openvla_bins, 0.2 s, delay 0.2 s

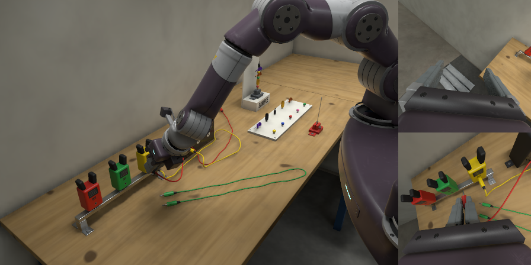R -125 90 856, -51 50 70, 75 -14 65, 10. L 36 262 329, -83 48 28, 1 -49 87, 94. Base. Camera 622, -2 -87 -49

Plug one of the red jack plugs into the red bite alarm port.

109 152 109 126 118 124 1 128 128 128 128 128 128 255 128 128 128
